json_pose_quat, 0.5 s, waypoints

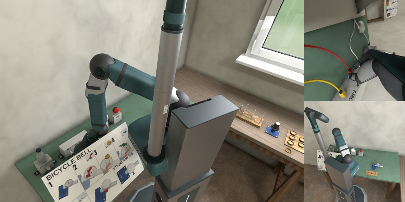R 332 388 38, 62 -3 -78, -25 94 -23, 1, tips 15 36 124, 16 58 125, 6 45 63. Camera -432 452 953, 66 -43 -61, -49 -87 9
{"arm": {"position": [0.332, 0.388, 0.038], "rotation": [0.320, -0.160, 0.931, -0.071], "gripper": 0.001, "thumb": [0.015, 0.036, 0.124], "index": [0.016, 0.058, 0.125], "middle": [0.006, 0.045, 0.063]}}

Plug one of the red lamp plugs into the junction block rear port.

{"arm": {"rotation": [0.319, -0.169, 0.930, -0.077], "gripper": 0.000, "thumb": [0.016, 0.049, 0.120], "index": [0.019, 0.045, 0.120]}}
